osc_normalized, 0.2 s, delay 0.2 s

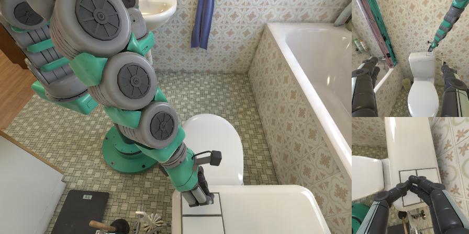R 643 -393 869, 53 -6 -84, 30 -92 25, 0, tips 0 -4 144, 12 4 146, -12 4 146. L 439 230 1132, 61 -78 -14, -79 -57 -24, 126, tips 0 75 145, 12 -74 147, -12 -74 147. Camera 629 -511 1300, -26 55 -79, 92 40 -2

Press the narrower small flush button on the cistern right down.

[0.003, -0.006, -0.078, 0.000, 0.000, -0.001, 1.00, 0.000, 0.007, 0.000, 0.000, 0.000, 0.000, 0.000, 0.000, 0.000, 0.000, -0.001, 0.000, 0.000, 0.000, -0.001, -1.00, 0.000, 0.000, 0.000, 0.000, 0.000, 0.000, 0.000, 0.000, 0.000]
